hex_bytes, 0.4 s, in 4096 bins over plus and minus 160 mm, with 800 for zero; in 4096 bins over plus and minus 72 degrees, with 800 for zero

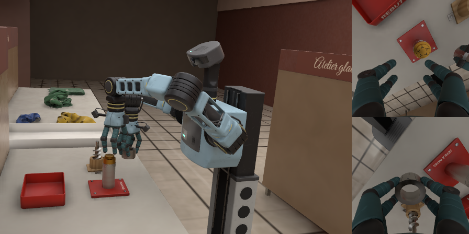R -159 466 1381, 0 100 -1, -47 -1 -88, 37, tips 19 -26 130, 19 27 130, -19 26 130, -19 -27 131. L -191 395 1205, 1 100 -1, 26 1 97, 56, tips 19 36 131, 19 -36 132, -19 -36 132, -19 36 131. Base. Camera 580, 2 22 98, 100 -8 0

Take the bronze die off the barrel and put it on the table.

7E0789B0D8087FF8B2CC88008008008008008008008008008008008008FA8EFA2C8037FE8007ED800800800800800800800800800800800800800800800
